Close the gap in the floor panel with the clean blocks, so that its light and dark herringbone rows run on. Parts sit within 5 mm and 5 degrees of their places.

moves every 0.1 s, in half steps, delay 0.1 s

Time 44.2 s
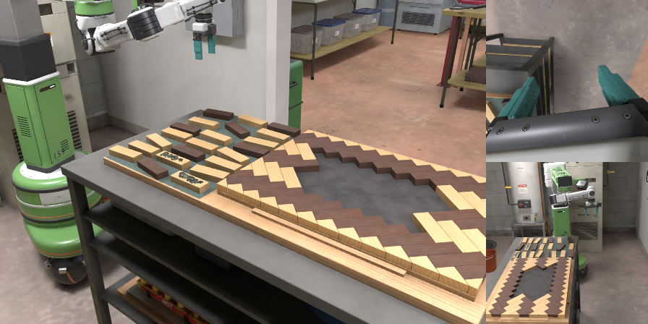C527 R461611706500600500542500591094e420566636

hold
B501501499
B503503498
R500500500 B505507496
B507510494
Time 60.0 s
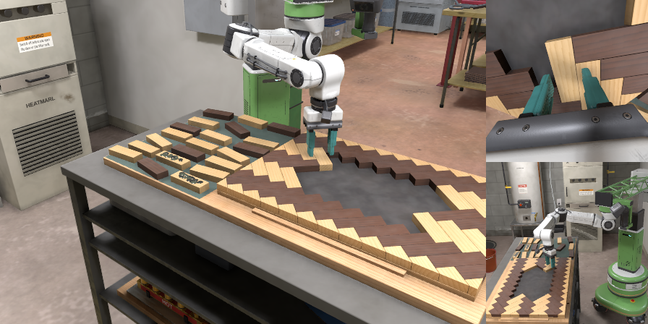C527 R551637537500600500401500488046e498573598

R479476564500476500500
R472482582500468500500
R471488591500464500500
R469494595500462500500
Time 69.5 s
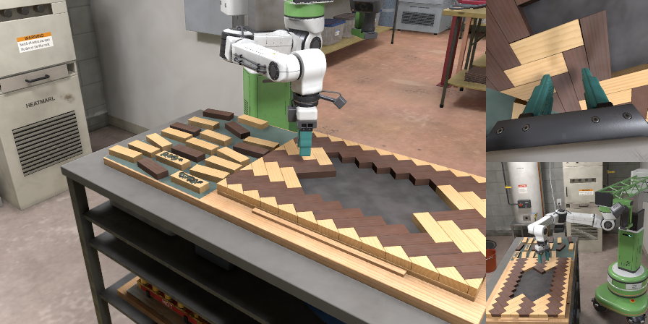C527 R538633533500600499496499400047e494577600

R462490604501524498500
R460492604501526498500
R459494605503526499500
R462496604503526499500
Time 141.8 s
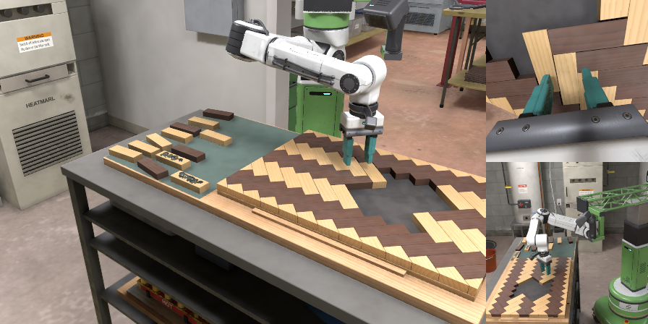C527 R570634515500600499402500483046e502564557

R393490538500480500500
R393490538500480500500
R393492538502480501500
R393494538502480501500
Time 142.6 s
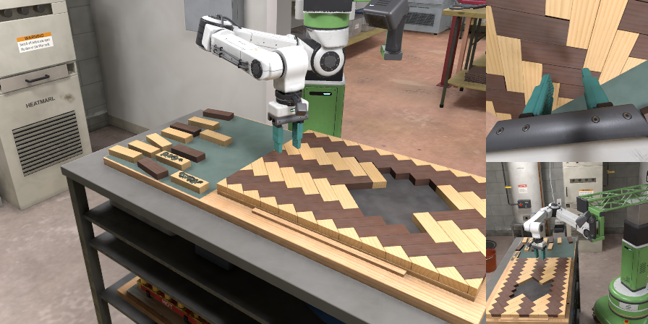C527 R525631531500600499410500455046e478567596

R393502538502482501500
R393502538502480501500
R393502538499480502500
R393504538499480502500
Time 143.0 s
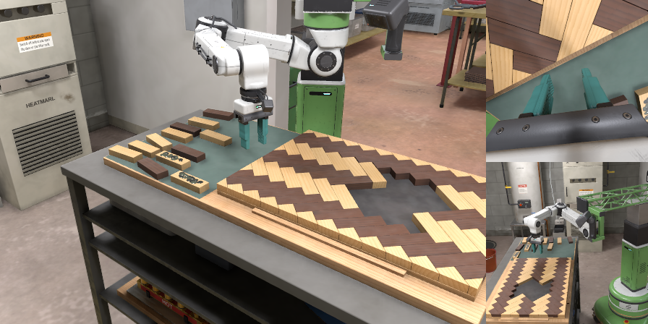C527 R503631538500600500418500443046e474571614

R393506538500480500500
R393506538502480501500
R393508538502480501500
R396510537500480500500
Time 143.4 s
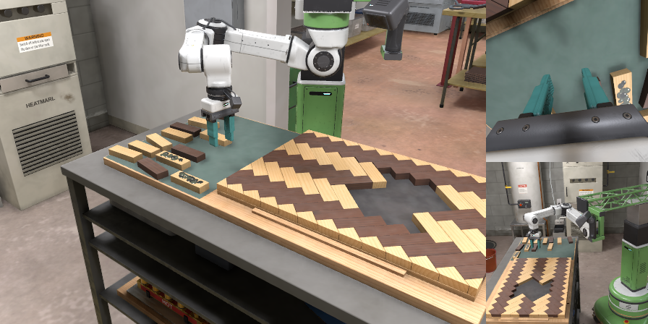C527 R481632546500600500427500432046e473575627

R404514535500482500500
R415516532499484502500
R439516521499488502500
R461514513
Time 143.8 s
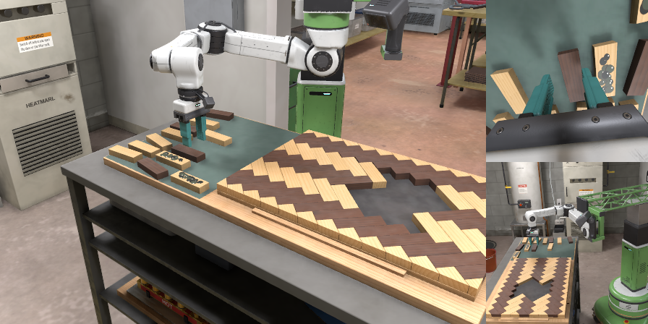C527 R461636553501600500435500424046e473578634

R481510506501496503500
hold
R500500500500500500500
hold
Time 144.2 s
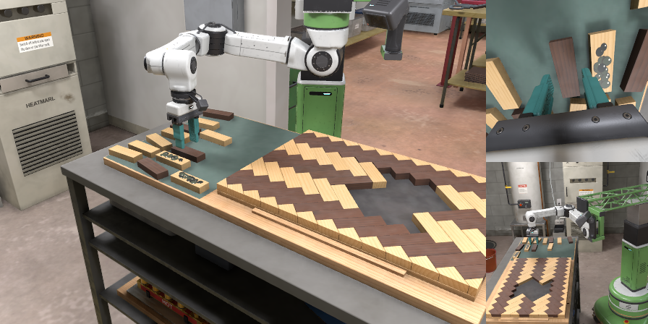C527 R458637554500600500437500422046e473580635

hold
R500514500500502500500
R500528500
R500530500500502500500
R501520498
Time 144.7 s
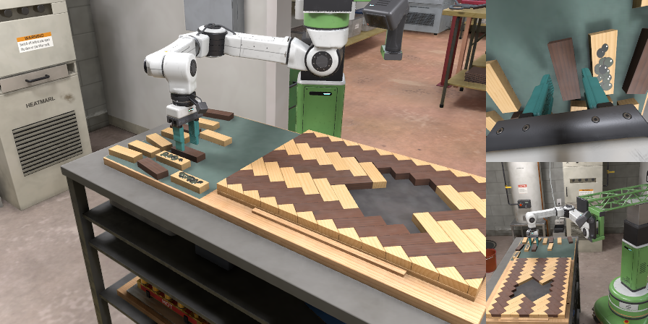C527 R458641554500600500436500423046e473582635

R500510500
hold
hold
R500500500500500500480
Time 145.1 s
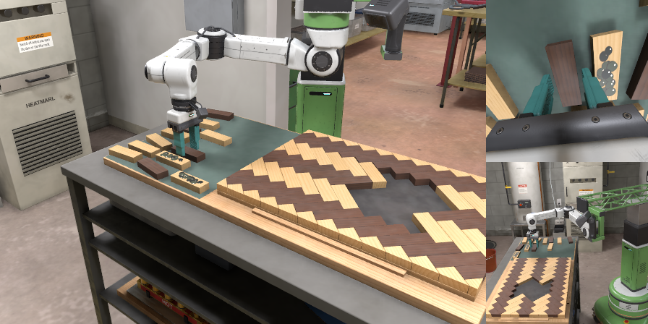C527 R458643554500600500436500423046e473583635

hold
hold
hold
hold
hold
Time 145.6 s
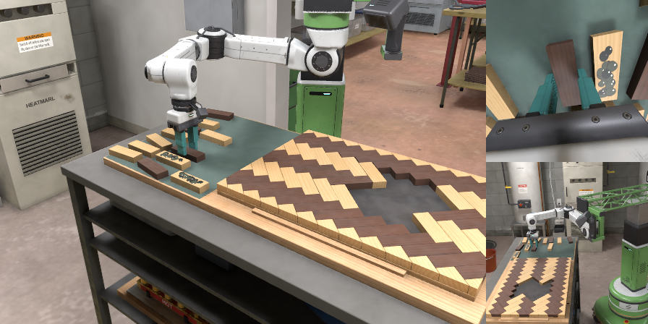C527 R458643554500600500436500423035e473583635

hold
R502500501500500500491
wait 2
R500500500
hold
R501490498
R504474497
R515458492500498500500
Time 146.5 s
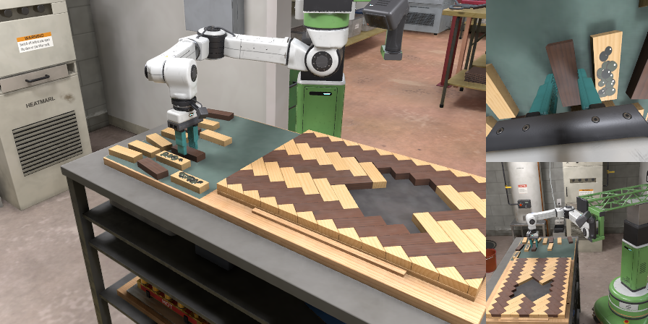C527 R458642554500600500436500423034e473583635

R532448483500494500500
R554450472500490500500
R573460462500486500500
R586474453500482500500
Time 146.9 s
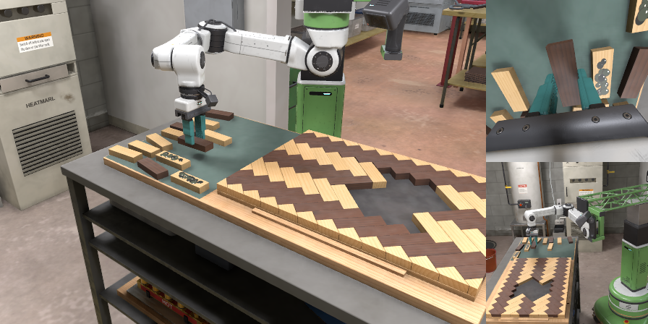C527 R466632550500600500440500420034e473577633

R594486448500480500500
R598494448500480500500
R600496449501480498500
R599496447501482498500
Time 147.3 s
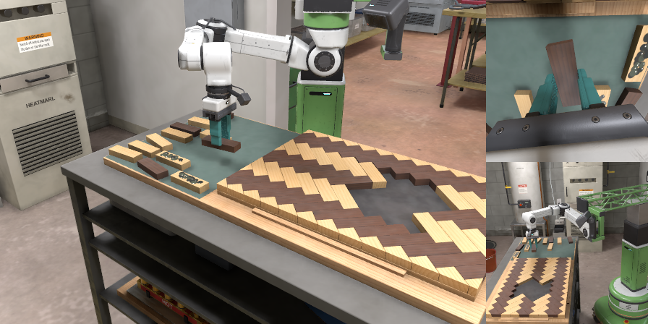C527 R486630539499600500452500412034e473574622

R599496447500482500500
R599498447498480499500
R598498448498480499500
R598498448500480500500
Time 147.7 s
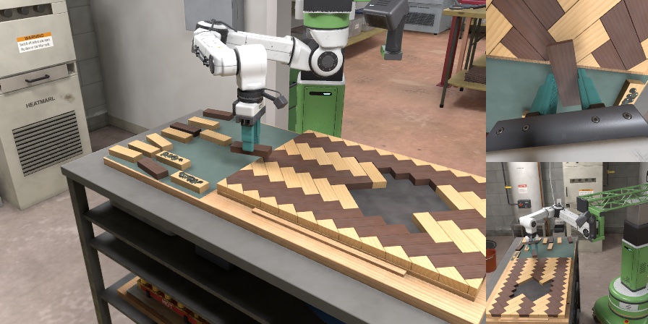C527 R506629528500600500464500407034e474573607

R598498448500480500500
R598500448500480500500
R598500448500482500500
R599500447500482500500
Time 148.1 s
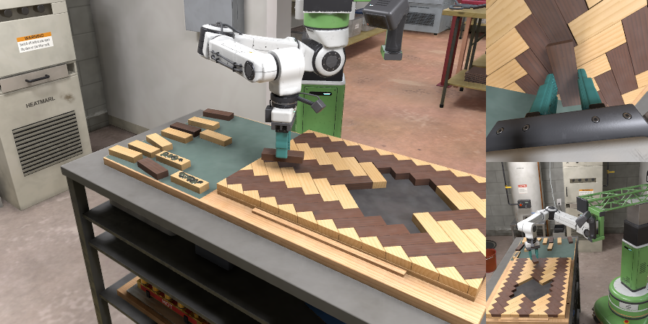C527 R527629518499600500478500402034e479572588

R599502447498480499500
R599502447498480499500
R598504448500480500500
R598504448500480500500
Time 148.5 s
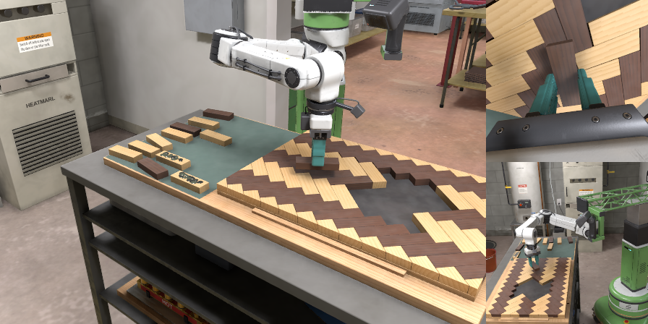C527 R548630507500600500492500400034e489572569

R598504448498480499500
R592506452498482499500
R580512457500486500500
R561514467500488500500
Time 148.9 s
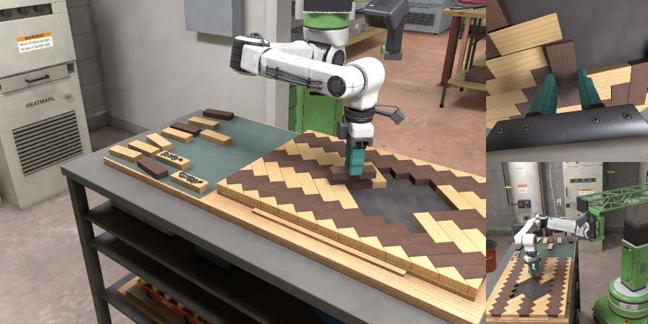C527 R567631496500600500506500400034e504573552

R541514479498492499500
R521512491498496499500
hold
hold
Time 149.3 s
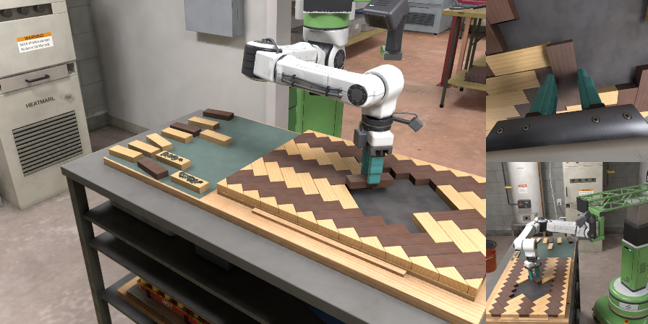C527 R575634492500600500510500401034e511575545

R500498500
hold
R500500500
R498502499
R498508499501500498500
R498512499
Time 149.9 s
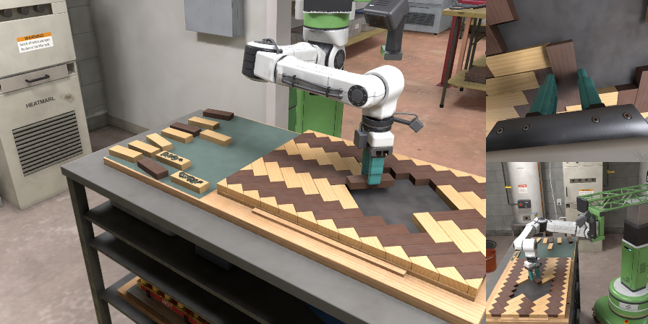C527 R575634492500600500510500401034e512575545

R499516502
R499516502
R496514503
R496508503
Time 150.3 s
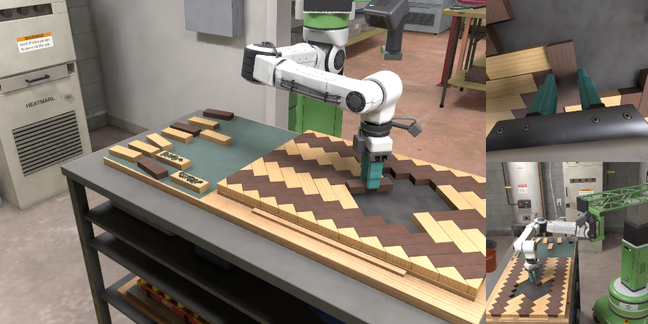C527 R575638492501600500510500401034e511577545

R499504502500500500512
hold
hold
hold
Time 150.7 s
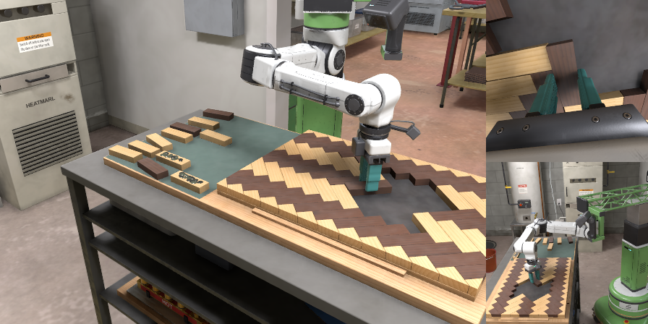C527 R574639492501600500510500401034e511578545

hold
hold
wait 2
R492488507500502500500
R481476519500506500500
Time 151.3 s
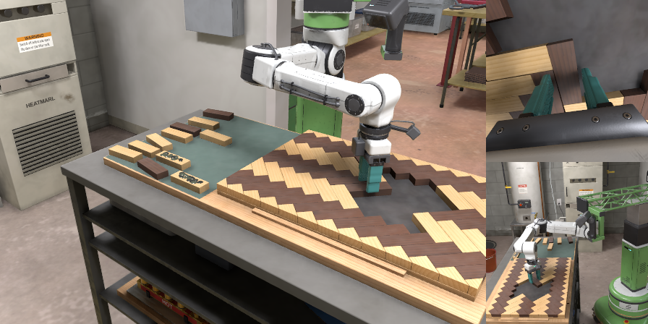C527 R574639493501600500510500401046e511578545

R460472536500510500500
R443476551500514500500
R428482566500516500500
R421488576500518500500e428494579
